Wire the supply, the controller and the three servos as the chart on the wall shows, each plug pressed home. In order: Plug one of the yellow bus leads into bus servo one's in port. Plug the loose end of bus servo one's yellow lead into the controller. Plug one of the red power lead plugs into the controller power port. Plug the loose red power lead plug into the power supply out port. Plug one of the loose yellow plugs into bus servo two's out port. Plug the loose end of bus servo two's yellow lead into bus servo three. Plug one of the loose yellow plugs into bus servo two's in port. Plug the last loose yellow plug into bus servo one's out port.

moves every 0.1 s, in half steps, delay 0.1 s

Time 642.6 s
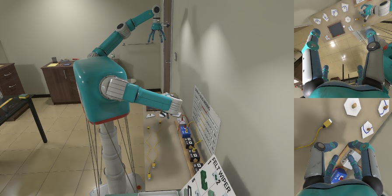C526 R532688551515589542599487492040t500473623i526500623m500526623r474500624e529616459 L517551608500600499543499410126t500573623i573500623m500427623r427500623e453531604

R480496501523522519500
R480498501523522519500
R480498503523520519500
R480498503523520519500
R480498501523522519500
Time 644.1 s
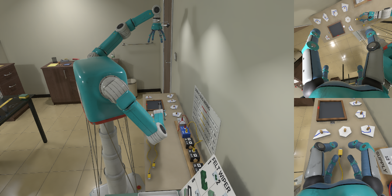C526 R519691554512555583568556452040t500473623i526500623m500526623r474500624e505646439 L517551608500600499543499410126t500573623i573500623m500427623r427500623e453531604

R493530511
R499518508
R498504502
hold
R498496498
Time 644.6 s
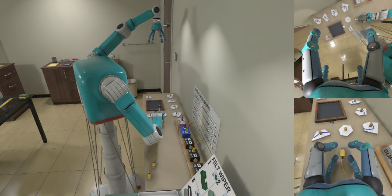C526 R518697556513553584564560452040t500473623i526500623m500526623r474500624e499650441 L517551608500600499543499410126t500573623i573500623m500427623r427500623e453531604

hold
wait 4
R500496500
hold
hold
hold
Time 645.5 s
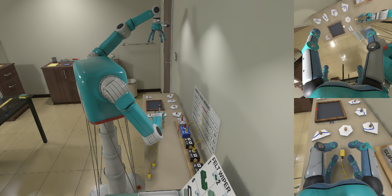C526 R518696556513553584564560452040t500473623i526500623m500526623r474500624e500650441 L517551608500600499543499410126t500573623i573500623m500427623r427500623e453531604

R499510508
R501524518
R499528520
R500526516
R499524510
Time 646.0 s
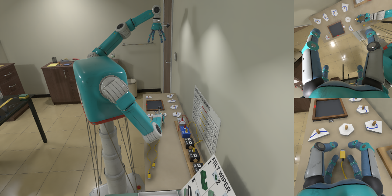C526 R518703560513553584564560452040t500473623i526500623m500526623r474500624e499650447 L517551608500600499543499410126t500573623i573500623m500427623r427500623e453531604

R499520506
R498518502
R498514500
R498506500
R500504498500498500500
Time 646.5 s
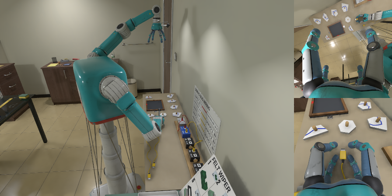C526 R518707561513553584564560452039t500473623i526500623m500525623r475500623e498650450 L517551608500600499543499410126t500573623i573500623m500427623r427500623e453531604

hold
R500502498m500502500r498500500
Rt500505500i496500500m500497500r503500500
R500504498t500512500i489500500m500489500r511500500
Rt500512499i489500500r511500500
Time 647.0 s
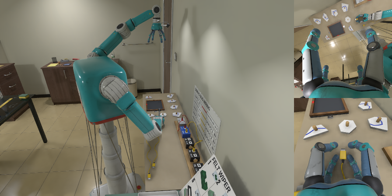C526 R518707561512553584565560453034t500476623i525500623m500523623r477500623e499650450 L517551608500600499543499410126t500573623i573500623m500427623r427500623e453531604

R498502498t500512500i488500500m500489500r512500500
Rt500505500i495500500m500502500r498500500
Rt500504500i495500500r498500499
Rt500502498i496500498m500492496r509500496
Rt500509494i486500492m500481491r520500491
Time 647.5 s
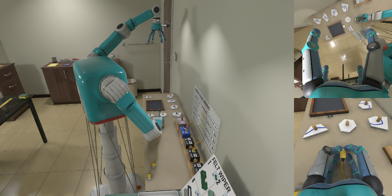C526 R518708561512552584565560453017t500489623i512500623m500519623r481500624e499650450 L517551608500600499543499410126t500573623i573500623m500427623r427500623e453531604

Rt500516489i476500483m500469482r532500482
Rt500522483i470500473m500460469r540500468
Ri473500474m500460467r541500466
R498496500t500518486i475500478m500461469r540500468
R500478498t500515489i478500482m500464473r537500472
R499456496498498498500t500518486i475500478m500460468r540500467
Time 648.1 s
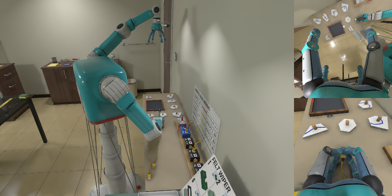C526 R518708561512553584565560453009t500495619i504500618m500517623r483500624e499650450 L517551608500600499543499410126t500573623i573500623m500427623r427500623e453531604

R503444490491490491500t500519485i474500477m500460467r541500466e535480475
R507444479482482484500i474500476
R511452466479478481500
R514462456477478481500
R515474449477476481500m500459466
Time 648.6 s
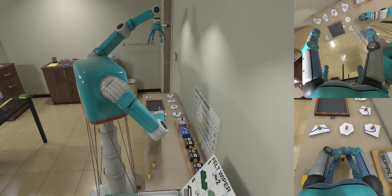C526 R520696554509562578577545455010t500495619i504500618m500517623r484500624e512641442 L517551608500600499543499410126t500573623i573500623m500427623r427500623e453531604

R515482447477476481500
R515488445477476481500r540500465e549444477
R515490445477478481500e544442480
R515490445477478481500
R514490443477476481500
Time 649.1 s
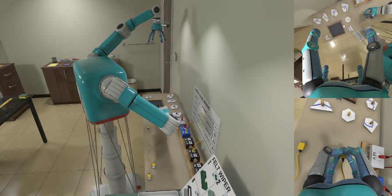C526 R525693540507576564592520466010t500495619i504500618m500517624r484500624e524626436 L517551608500600499543499410126t500573623i573500623m500427623r427500623e453531604

R514492443477476481500
R515490445477478483500
R515490445477478481500
R515490445477476481500
R513492446477476481500e519456489
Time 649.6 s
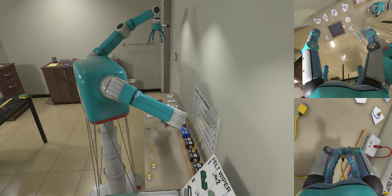C526 R530692524510587549599497486010t500495619i504500618m500517624r484500624e530614431 L517551608500600499543499410126t500573623i573500623m500427623r427500623e453531604

R515492445477478481500e517458490
R515492445477478481500e512462488
R512490444477478481500e510464488
R514490443477478481500
R515492445477478481500
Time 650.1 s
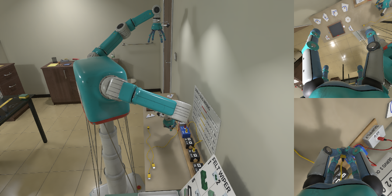C526 R534690508518593533597478510010t500495619i504500618m500517624r484500624e534604428 L517551608500600499543499410126t500573623i573500623m500427623r427500623e453531604

R513492446477478481500
R514492443477478481500
R515492445477476481500
R515492445477476481500
R519494447477478481500e503478494
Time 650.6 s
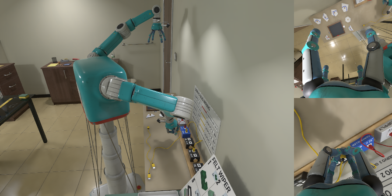C526 R539689493530594518587466536010t500495619i504500618m500517624r484500624e534598424 L517551608500600499543499410126t500573623i573500623m500427623r427500623e453531604

R525496450477478481500e504478497
R537498458477478479500
R544500468477478479500
R550502479477478481500
R553504489477478481500
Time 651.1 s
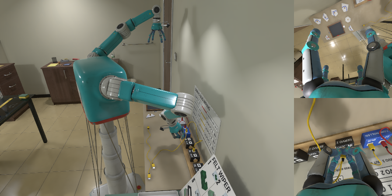C526 R549690482545589506569461561010t500495619i504500618m500517624r484500624e535594425 L517551608500600499543499410126t500573623i573500623m500427623r427500623e453531604

R548506495482482484500
R542504500488488490500
R526500500
hold
hold
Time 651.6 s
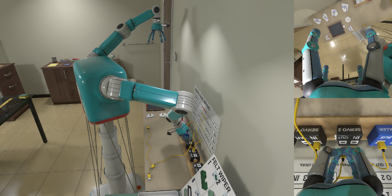C526 R561691481553585502558462573010t500495619i504500618m500517624r484500624e536595428 L517551608500600499543499410126t500573623i573500623m500427623r427500623e453531604

hold
hold
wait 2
R500506498494498499500
R500516498490496499500e503508522
R500514500e503506518
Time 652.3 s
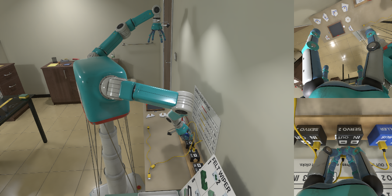C526 R561693481553585500557464574010t500495619i504500618m500517624r484500624e536596431 L517551608500600499543499410126t500573623i573500623m500427623r427500623e453531604

R500506502
R498504498
R496504499
R498504500
R500508500
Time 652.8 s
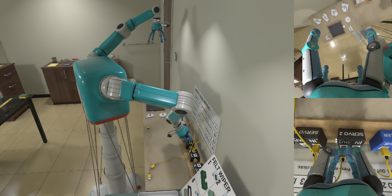C526 R561696481553585499556465575010t500495619i504500618m500517624r484500624e536598432 L517551608500600499543499410126t500573623i573500623m500427623r427500623e453531604

R498512500
R498516498
R498520498
R498520498
R498516498
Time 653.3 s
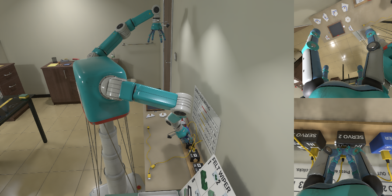C526 R561698481554584499556464575010t500495619i504500618m500517623r484500624e536600432 L517551608500600499543499410126t500573623i573500623m500427623r427500623e453531604

R498514498
R498506498
R498500498
R498496498
R498494498
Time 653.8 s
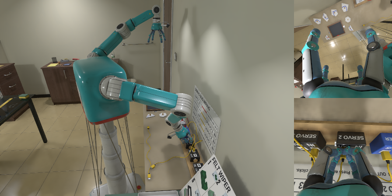C526 R561698481554584499556465575010t500495619i504500618m500517624r484500624e536600432 L517551608500600499543499410126t500573623i573500623m500427623r427500623e453531604

hold
hold
Rm500459466
hold
hold
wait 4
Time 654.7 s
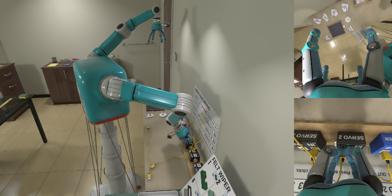C526 R561698481553585499556465575010t500495619i504500618m500518624r484500624e536599432 L517551608500600499543499410126t500573623i573500623m500427623r427500623e453531604

hold
hold
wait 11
Rr540500466
R500498498t500514489i480500483m500464473r535500473
Rt500500498i497500496m500481489r518500489
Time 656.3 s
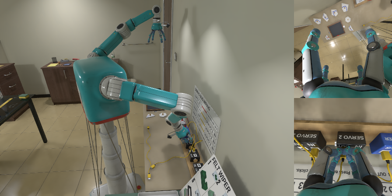C526 R561698481553585499556465575010t500495619i504500618m500518624r484500624e536599432 L517551608500600499543499410126t500573623i573500623m500427623r427500623e453531604

Rt500485503i515500504m500501498r498500498
R498496500t500482504i520500505m500506499r492500499
R498492500m500507500r491500500
R494490499t500489503m500506500r492500500
R486492498t500492502i507500501m500503500r496500500
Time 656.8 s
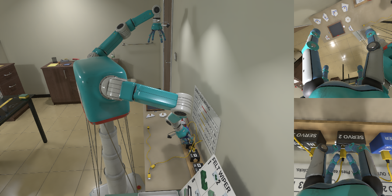C526 R561697481553585499556465575030t500480622i520500622m500523623r477500623e536599432 L517551608500600499543499410126t500573623i573500623m500427623r427500623e453531604

R478486499t500494502i505500501m500501500r499500500
R470478500i503500501m500499500r501500500e502488498
R462468501t500502499i497500499m500496499r503500499e504482497
R453464498498498502500t500506498i493500498m500494498r506500498e503480494
R456472488494496513500t500504499i495500499m500496499r504500499e503476490
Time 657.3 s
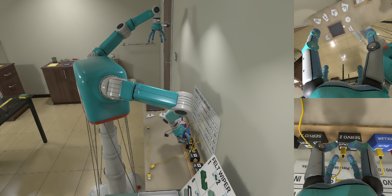C526 R553692481553585499556466575035t500475623i524500623m500523623r476500622e536596430 L517551608500600499543499410126t500573623i573500623m500427623r427500623e453531604

R463482479491492525500t500499500i501500500m500502500r499500500e502468486
R464488477488488532500t500496501i506500502m500506502r495500502e503464492
R466488476489488534500t500496501
R464490477489490534500m500504501
R464490477489490534500i502500500
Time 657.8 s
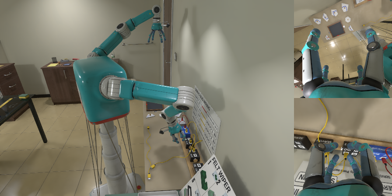C526 R543689475531595494555487582038t500474623i525500623m500526623r475500623e537586427 L517551608500600499543499410126t500573623i573500623m500427623r427500623e453531604

R464490477487488534500r499500500
R466490476486488532500
R466492476488490532500
R466494474489490534500
R464496475487488534500
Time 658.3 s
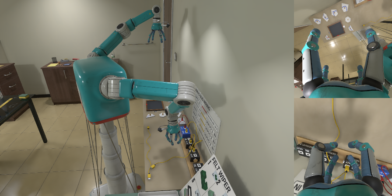C526 R533687468502599484546514588040t500474623i526500623m500527623r474500623e537582427 L517551608500600499543499410126t500573623i573500623m500427623r427500623e453531604

R464494477487488534500
R464494477488488532500
R462496477488488532500
R464500475487488534500
R464500475487490534500e502518514
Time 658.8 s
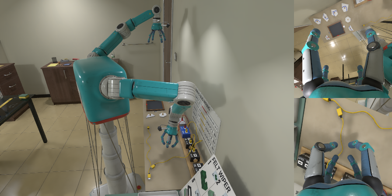C526 R523687461474592470528537589040t500474623i526500623m500527623r473500623e537585428 L517551608500600499543499410126t500573623i573500623m500427623r427500623e453531604

R464500477488490532500
R464500477488488532500
R462502477487488534500
R462506477486488532500
R464508475488490532500
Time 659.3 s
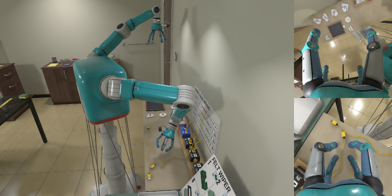C526 R514688455453577457507552585040t500474623i526500623m500527623r473500623e537590431 L517551608500600499543499410126t500573623i573500623m500427623r427500623e453531604

R466510474488490532500
R467516478488488532500
R469522480488490530500
R473528482492494517500
R480530485
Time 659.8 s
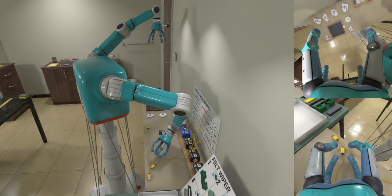C526 R504693448437553443480560578040t500474623i526500623m500527623r473500623e535605437 L517551608500600499543499410126t500573623i573500623m500427623r427500623e453531604

R488518490
R495504497500500500500e501500506
hold
hold
hold
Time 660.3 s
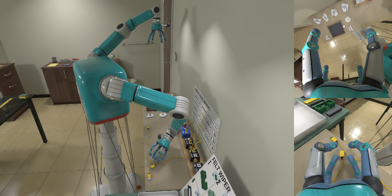C526 R502696447437553442479560577040t500474623i526500623m500527623r473500623e534607438 L517551608500600499543499410126t500573623i573500623m500427623r427500623e453531604

hold
R493512493
R488526486
R488532484500498500500
R490530485
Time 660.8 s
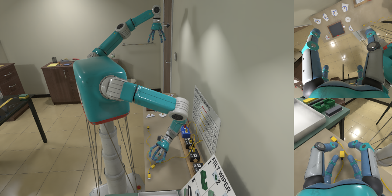C526 R501700445438552442479560577040t500474623i526500623m500527623r473500623e533611438 L517551608500600499543499410126t500573623i573500623m500427623r427500623e453531604

R491526491
R495522495502500498500
R497518496
R498514498
R498508500
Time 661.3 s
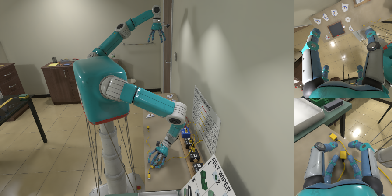C526 R500707443438553442479560577039t500474623i526500623m500526623r474500623e531616438 L517551608500600499543499410126t500573623i573500623m500427623r427500623e453531604

hold
hold
Rm500503501r497500500
Rt500505500i496500500m500498501r503500501
Rt500512500i488500500m500490501r511500501
R497504496t500513500i488500500m500489501
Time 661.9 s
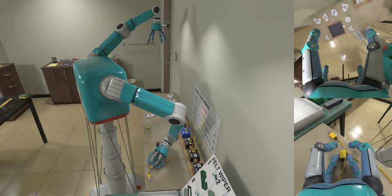C526 R500708443438554443480560578034t500476623i525500623m500523623r477500623e531616438 L517551608500600499543499410126t500573623i573500623m500427623r427500623e453531604

Rt500512500i487500500m500488500r512500500
R498498498t500502498i496500497m500495497r506500496
Rt500508493i486500490m500482488r519500488
Rt500514488i478500482m500471478r530500478
Rt500518486i474500479m500466473r535500472
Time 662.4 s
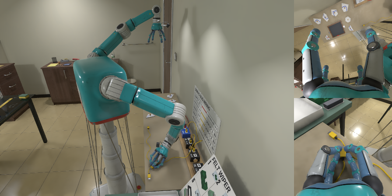C526 R500709443438554442479560578016t500488621i511500620m500518624r482500624e530616438 L517551608500600499543499410126t500573623i573500623m500427623r427500623e453531604

Rt500515489m500464471r537500470
Rm500464470r537500469
Rt500514489
R500494498t500512491i485500488m500466474r535500473
R500474498500500498500r534500473
R504454499501502494500t500514490i483500486m500464471r536500470
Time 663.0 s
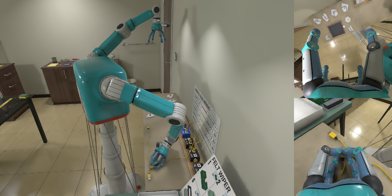C526 R500707443439554442480560578011t500493617i503500615m500517623r483500623e531615437 L517551608500600499543499410126t500573623i573500623m500427623r427500623e453531604

R512446496506506483500t500514489i482500485m500464470r537500469e522434469
R519448493512510472500e522416458
R525454492513514466500e515418451
R533462489513514466500
R540470486514514468500
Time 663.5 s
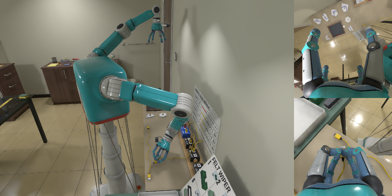C526 R506695441450573454502554584011t500493617i502500615m500517623r483500623e536595426 L517551608500600499543499410126t500573623i573500623m500427623r427500623e453531604

R544478486513512466500
R546484485513512466500
R546486485513512466500
R548486485513514466500
R546488485513514466500
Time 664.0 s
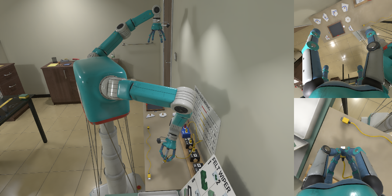C526 R520692438471591471527537589011t500493617i502500615m500517623r483500623e533583413 L517551608500600499543499410126t500573623i573500623m500427623r427500623e453531604

R546488485511512466500
R546488485511512466500
R546488485513512466500
R546488485513512466500
R546490485513512466500
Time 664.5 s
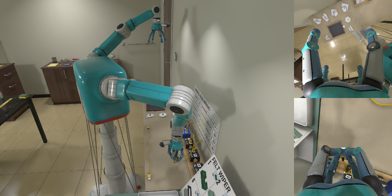C526 R532690436496598483545517588011t500493617i502500615m500517623r483500623e528578404 L517551608500600499543499410126t500573623i573500623m500427623r427500623e453531604

R545492488513512466500
R547494489513514466500
R547494489513514466500
R547498491513512466500
R548500493513512466500
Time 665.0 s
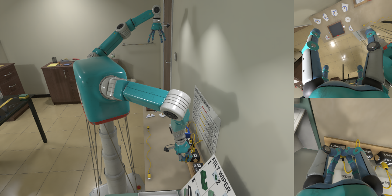C526 R548689433529596496557486581011t500493617i502500615m500517623r483500623e521579394 L517551608500600499543499410126t500573623i573500623m500427623r427500623e453531604

R548502497513512466500
R548502497513512466500
R546504498510510472500e498524498
R540504498506506483500e505518507
R522502501503502492500e505512507
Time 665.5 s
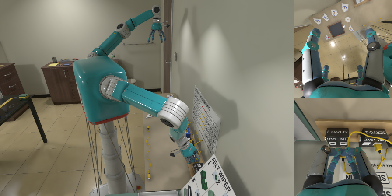C526 R561691433552585501558463573011t500493617i502500615m500517623r483500623e520586392 L517551608500600499543499410126t500573623i573500623m500427623r427500623e453531604

hold
R498496500
hold
hold
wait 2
R500502498499500496500
